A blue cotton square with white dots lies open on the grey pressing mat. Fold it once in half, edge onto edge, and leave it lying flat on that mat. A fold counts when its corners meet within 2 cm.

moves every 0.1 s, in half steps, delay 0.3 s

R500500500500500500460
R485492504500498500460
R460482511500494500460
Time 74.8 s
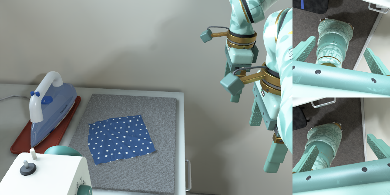C535 R557606410500600501509499600110e607540460 L552594343500600500509500600110e538536272

R433472519500490500460
R412466524500488500472
R404462525500488500500
R401462526500488502500
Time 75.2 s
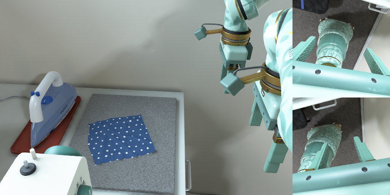C535 R552604412500600501506499600041e605540459 L552594343500600500509500600110e538536272

R403462527500486502500
R403462527500486502500
R401460526500486500500
R401460526500486500500
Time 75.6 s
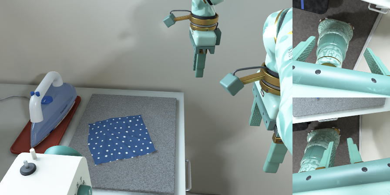C535 R532596418500600501498499600027e594540456 L552594343500600500509500600110e538536272

R401460526500484502500e430492454
R403462527500486502500
R401462528502486502500
R401462528502488502500
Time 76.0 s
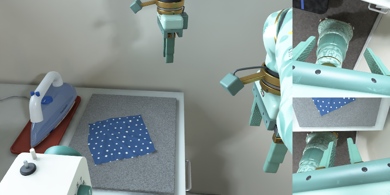C535 R511589423501600500488500599027e580538449 L552594343500600500509500600110e538536272

R410466524502488502500
R426472520502490502500
R454480514502494502500
R481490507
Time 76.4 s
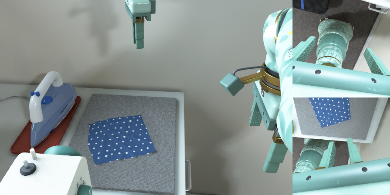C535 R491581429501600499478501598027e564533437 L552594343500600500509500600110e538536272

R495498503
R500502502502500502500 L502498500
hold
hold
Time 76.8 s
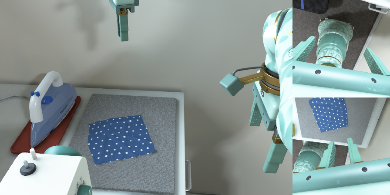C535 R483578431501600499474501597027e554525428 L552594343500600500509500600110e538536272

R502502500 L500502498
R502510500e500514500 L502510500e492494503
R502520500e498528500 L502522500e485492506
R500532500e498542502 L500530500e481502507
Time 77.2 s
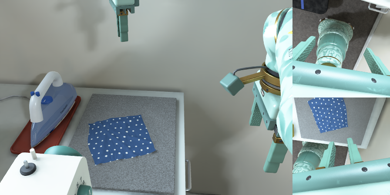C535 R483578432500600500474500597027e555526428 L552594343500600500509500600110e538536272

R500540500e497550504 L500538500e483514506
R500550500e498554502 L500548500e485522506
R500554500e498552502 L500554500e489526507
R500546498e497548504 L502544498e489526505
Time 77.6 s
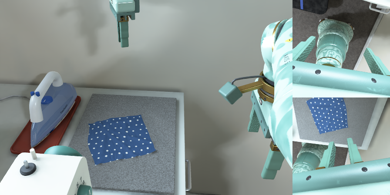C535 R483583432500600500474500597027e555531428 L552599343500600500509500600110e535536273

R502540500e499548506 L502540498e489528505
R502534500e499546506 L500536500e487526504
R502536500e497544506 L500536500e489528507
R500536500e497542506 L500534500e489526505
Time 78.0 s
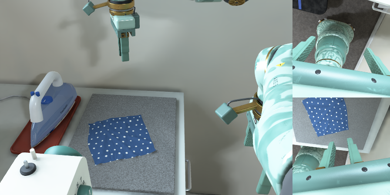C535 R483595432500600500474500597027e555544429 L552611343500600500509500600110e532542275

R500538498500500498500e497542506 L502538498e489528505
R500538498e497546508 L502538498e487530506
R500540500e499550510 L500540500e487532506
R502544502e500552512 L500544500500500498500e487534508
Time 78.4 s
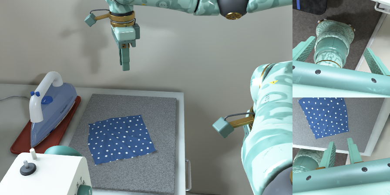C535 R483602432500600500474500597027e554551430 L552617343500600500509500600110e531547275

R502542500e500552512 L500542500e487534508
R500542498e498552512 L502542500e487534508
R500546500e498552512 L502546500e486536510
R500546500e498552512 L500546500e486536510
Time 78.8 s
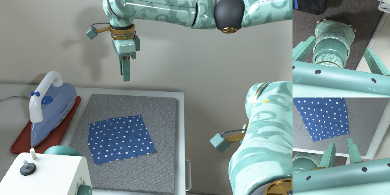C535 R483611432501600500474500597027e554561432 L552627343501600500509500600110e528554277

R502542500e498550514 L500542500e484534510
R502542500e498550514 L502542498e484534510
R500542500e498548516 L502542498e484532512
R500544500e498548516 L500544500e484532514
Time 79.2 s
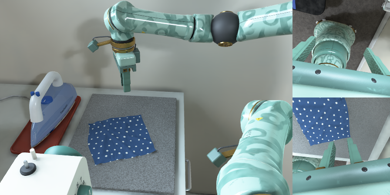C535 R483620432501600500474500597027e554572434 L552636343501600500509500600110e525561278

R500542500e499546518 L500544500e484530514
R502538500e499542520 L500540498e484528514
R502530498e499538522 L502532498e482520516
R502522500e499528520 L502524500e486516514
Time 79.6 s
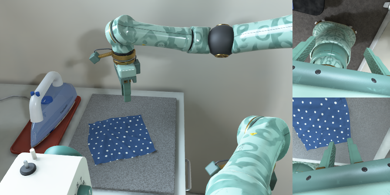C535 R483629432501600500474500597027e553583438 L552645343501600500509500600110e522568281

R500512500500500502500e500512514 L500516500e493512509
R500500500 Le498506502
hold
hold
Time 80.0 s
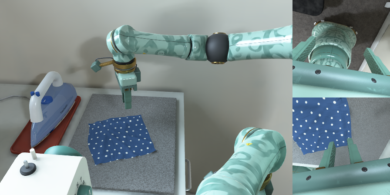C535 R483636432500600500474500597027e553591443 L552652343501600500509500600110e518573284

hold
R483512504
R464524509
R450542509
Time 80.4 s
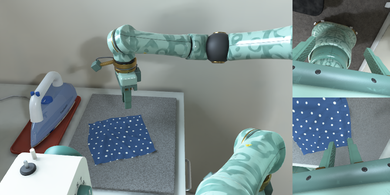C535 R483635432500600500474500597027e553591443 L552652343501600500509500600110e518573283

R450554511500500500500
R462552509
R477540505
R490520503
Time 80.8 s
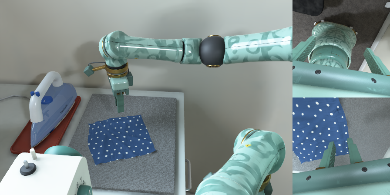C535 R475641434500600500474500597027e548591437 L552652343501600500509500600110e518573283

hold
R500500500
hold
hold
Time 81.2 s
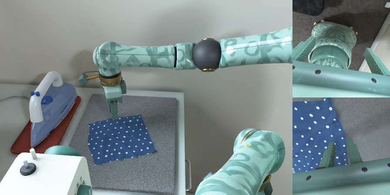C535 R471648435501600500474500597027e542590429 L552652343501600500509500600110e518573283

R501502504
R503504506
R501506504
R502508500
R500510498
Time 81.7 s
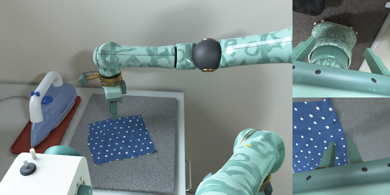C535 R471649435500600500474500597027e543590429 L552652343501600500509500600110e518573283

R502512500
R500512500
R502510500
R500510498
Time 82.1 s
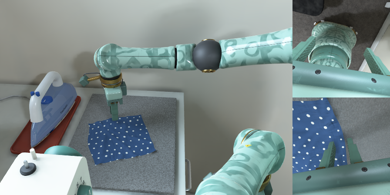C535 R471650435500600500474500597027e543590429 L552652343501600500509500600110e518573283

R500510500
R500510500
R500498500
hold
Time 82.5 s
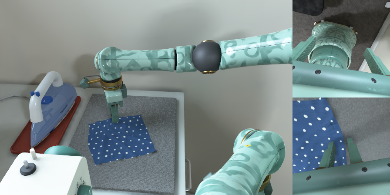C535 R471653436500600500474500597027e542591428 L552652343501600500509500600110e518573283

hold
hold
hold
R502500500
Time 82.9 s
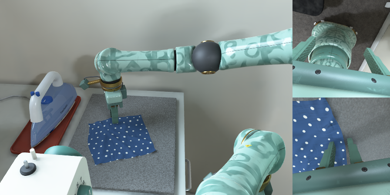C535 R471654436500600500474500597027e542591428 L552652343501600500509500600110e518573283

R502500500500500500493
hold
R502502498500500500495
R500504498
R500504498500500500494
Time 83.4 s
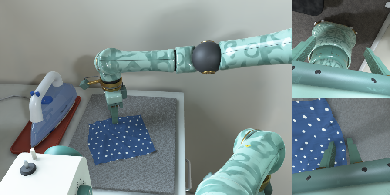C535 R471654436500600500474500597020e542591428 L552652343501600500509500600110e518573283

R503504496
R503504496500500500495
R503504496500500500495
R503504496
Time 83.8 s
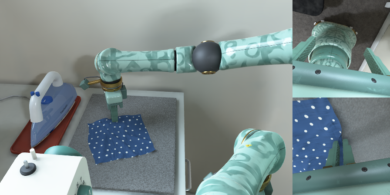C535 R471654435500600500474500597009e542591427 L552652343501600500509500600110e518573283

R503504494
R503502494
R503498494
R503490494
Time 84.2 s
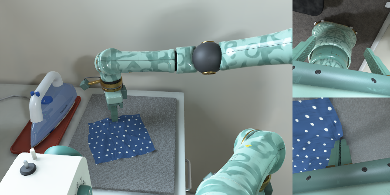C535 R471654435500600500474500597001e543591428 L552652343501600500509500600110e518573283

R503482494
R503474492
R503478494
hold
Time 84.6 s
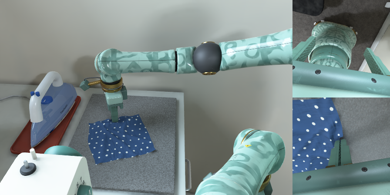C535 R472652434500600500474500597001e543592429 L552652343501600500509500600110e518573283

hold
hold
hold
hold
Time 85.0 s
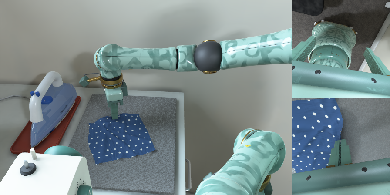C535 R472649433500600500474500597001e544592430 L552652343501600500509500600110e518573283

R504488488502498500500
R508480475504498503500
R514480462508498503500
R517486452510498501500
R518490444512498502500
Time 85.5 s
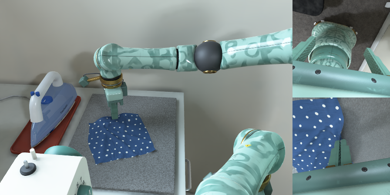C535 R472648431500600501473499596001e544592430 L552652343501600500509500600110e518573283

R519496440512500504500
R521502438510500503500
R521506438508500501500
R521510438
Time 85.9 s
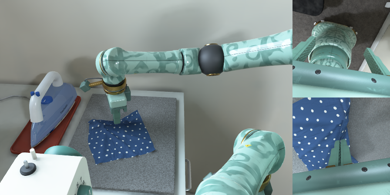C535 R475645421497600508472491596001e546595431 L552652343501600500509500600110e518573283

R519510438
R519510438
R521510438
R521512440498500500500
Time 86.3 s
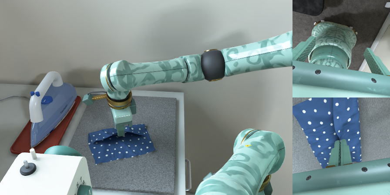C535 R479647408496599513473486595001e547598429 L552652343501600500509500600110e518573283

R518514444496500499500
R514514456496500497500
R510510471496500497500
R506506485
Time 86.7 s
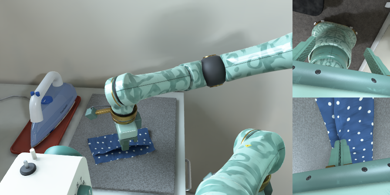C535 R483650395496599512472487595001e547601426 L552652343501600500509500600110e518573283

R503500494498500500500
hold
hold
hold
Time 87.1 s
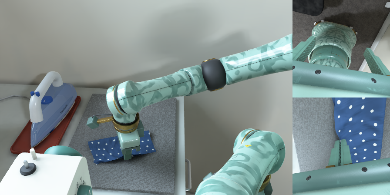C535 R485651390497599510472489596001e546602423 L552652343501600500509500600110e518573283

hold
R500498502500500500514
R500496502
R500494500
R502490498
R503478494
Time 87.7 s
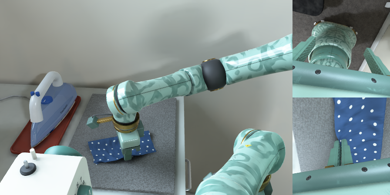C535 R484651390497599510472490596016e546602423 L552652343501600500509500600110e518573283

R505462491500500500532
R507442491
R513426492498500500535
R519416493494500499500
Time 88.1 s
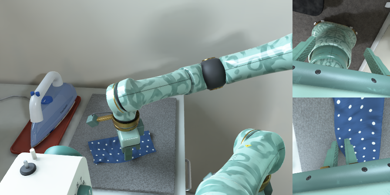C535 R485649390497599510472490596015e546601423 L552652343501600500509500600110e518573283

R523420493492500497533
R521434495494500497500
R517452496494500497500
R510474497
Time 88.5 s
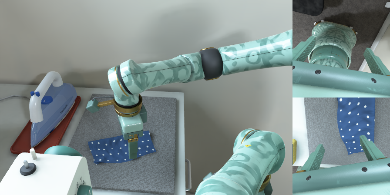C535 R487635388497600508473491596080e544594427 L552652343501600500509500600110e518573283

hold
hold
hold
hold
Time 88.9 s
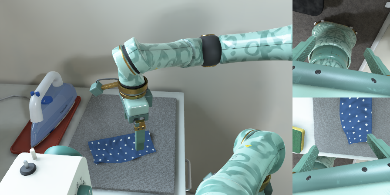C535 R490625387498600504472495596110e543587431 L552652343501600500509500600110e518573283

hold
hold
hold
hold
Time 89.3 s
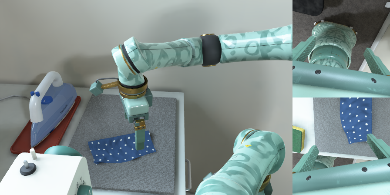C535 R490625387499600504472496596110e543587431 L552652343501600500509500600110e518573283

hold
hold
hold
hold
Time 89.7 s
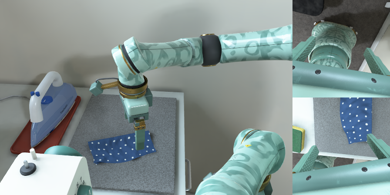C535 R490625387499600504472496596110e543587431 L552652343501600500509500600110e518573283

done
